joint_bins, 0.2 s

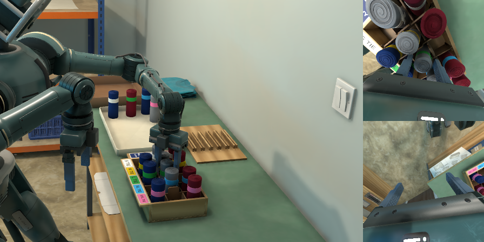R joints 112 74 -89 126 -71 104 -125, 329 -297 281, 0 0 -100, 0 100 0, 110. L joints 81 30 -87 92 82 -88 -51, 486 112 105, 0 0 -100, 92 -38 0, 54. Torso joints 372. Base. Camera 669 -1400 921, -9 91 -40, 99 12 6

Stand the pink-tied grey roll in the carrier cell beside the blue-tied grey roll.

128 128 128 128 128 128 128 255 132 128 131 130 132 123 129 124 128 128 128 128
